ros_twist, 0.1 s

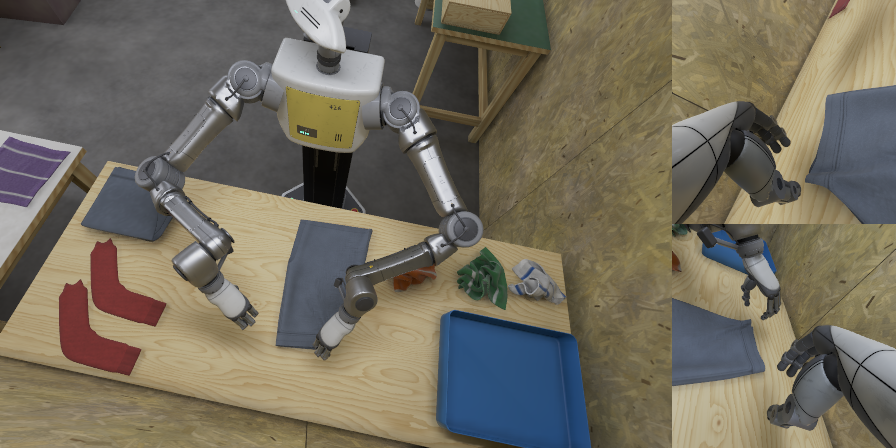R 695 -107 200, -1 0 -100, 58 82 0, 49, tips 13 18 134, 25 84 136, 7 84 135, -11 84 131. L 729 161 100, 17 10 -98, -81 58 -8, 50, tips 13 -18 134, 25 -84 135, 6 -84 135, -11 -84 131. Base. Camera 823 118 1150, -43 -1 -90, -18 98 8

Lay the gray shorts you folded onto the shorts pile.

right_twist: {linear: {x: 0.000, y: 0.000, z: 0.000}, angular: {x: 0.00, y: 0.00, z: 0.00}}
right_gripper: {position: 0.049}
right_thumb: {thumb_x: 0.000, thumb_y: 0.000, thumb_z: 0.000}
right_index: {index_x: 0.000, index_y: 0.000, index_z: 0.000}
right_middle: {middle_x: 0.000, middle_y: 0.000, middle_z: 0.000}
right_ring: {ring_x: 0.000, ring_y: 0.000, ring_z: 0.000}
left_twist: {linear: {x: -0.045, y: -0.020, z: -0.025}, angular: {x: -0.26, y: 0.42, z: 0.59}}
left_gripper: {position: 0.049}
left_thumb: {thumb_x: 0.000, thumb_y: 0.000, thumb_z: 0.000}
left_index: {index_x: 0.000, index_y: 0.000, index_z: 0.000}
left_middle: {middle_x: 0.000, middle_y: 0.000, middle_z: 0.000}
left_ring: {ring_x: 0.000, ring_y: 0.000, ring_z: 0.000}
cmd_vel: {linear: {x: 0.000, y: 0.000}, angular: {z: 0.00}}
